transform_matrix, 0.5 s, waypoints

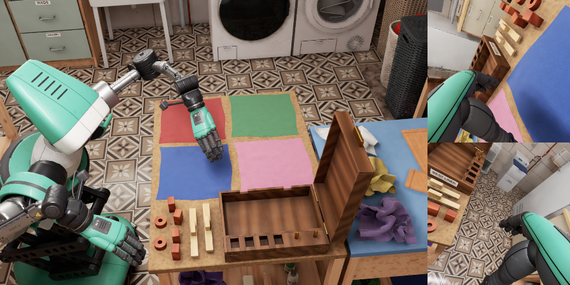R 471 -367 199, 1 1 -100, 100 0 1, 96, tips 15 -12 123, 21 106 124, 4 106 125, -13 107 122, -28 104 102. L 615 115 109, 41 9 -91, -22 97 0, 96, tips 15 12 123, 21 -106 124, 4 -106 125, -13 -107 122, -28 -104 102. Base. Camera 852 -935 1171, -15 70 -70, 98 17 -4
right matrix: -0.005 1.000 0.005 0.471 1.000 0.005 0.010 -0.367 0.010 0.005 -1.000 0.199; gripper: 0.096; thumb: 0.015 -0.012 0.123; index: 0.021 0.106 0.124; middle: 0.004 0.106 0.125; ring: -0.013 0.107 0.122; little: -0.028 0.104 0.102
left matrix: -0.882 -0.223 0.414 0.615 -0.203 0.975 0.093 0.115 -0.424 -0.002 -0.905 0.109; gripper: 0.096; thumb: 0.015 0.012 0.123; index: 0.021 -0.106 0.124; middle: 0.004 -0.106 0.125; ring: -0.013 -0.107 0.122; little: -0.028 -0.104 0.102
base: 0.000 0.000 0.000

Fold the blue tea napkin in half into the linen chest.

right matrix: -0.176 0.983 0.054 0.492 0.974 0.166 0.155 -0.363 0.143 0.080 -0.986 0.168
left matrix: -0.881 -0.225 0.415 0.615 -0.203 0.974 0.096 0.115 -0.426 0.001 -0.905 0.108
